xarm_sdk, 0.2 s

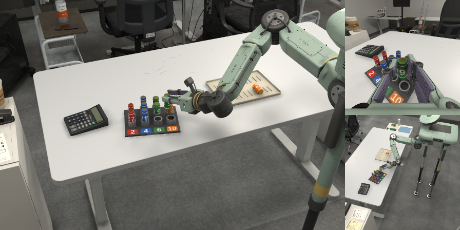R 619 452 126, 85 41 -34, 43 -90 -2, 23. Base. Camera -512 848 956, 75 -27 -61, -35 -94 -1
arm.set_servo_cartesian([618.7, 452.0, 126.2, -177.2, -70.4, 22.9])
arm.set_gripper_position(165)
base.move(0.0, 0.0, 0.0)

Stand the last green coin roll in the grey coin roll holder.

arm.set_servo_cartesian([616.2, 476.3, 114.6, -178.9, -72.7, 24.7])
arm.set_gripper_position(102)
base.move(-0.1, 0.2, 0.0)
